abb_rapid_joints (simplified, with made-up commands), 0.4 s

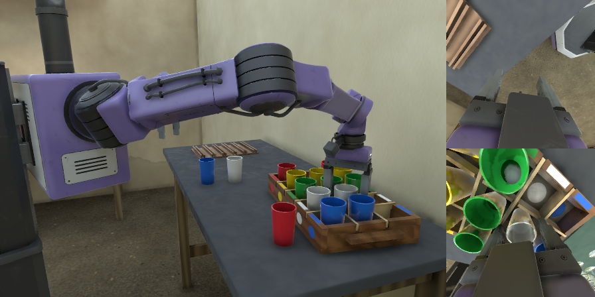R joints 118 59 46 78 -45 -89 22, 550 -452 80, -1 0 -100, 26 -96 0, 75. L joints 68 62 122 99 -51 -130 6, 512 333 129, 0 0 -100, -96 -26 0, 74. Torso joints 693. Base. Camera -138 -830 384, 61 75 -24, 77 -63 -3
T_ROB_R: MoveAbsJ [118.3,59.3,45.6,77.9,-45.2,-89.1,21.5], v10, fine, tool0;
T_ROB_R: g_MoveTo 74.7;
T_ROB_L: MoveAbsJ [68.1,61.8,121.7,99.2,-51.4,-129.9,5.8], v10, fine, tool0;
T_ROB_L: g_MoveTo 74.3;
Set_torso [692.9];
Set_base [0.0,0.0,0.0];

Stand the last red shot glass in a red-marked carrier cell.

T_ROB_R: MoveAbsJ [126.9,60.1,44.5,79.8,-40.4,-98.0,26.7], v150, fine, tool0;
T_ROB_L: MoveAbsJ [68.0,61.9,121.7,99.3,-51.4,-129.8,5.8], v10, fine, tool0;
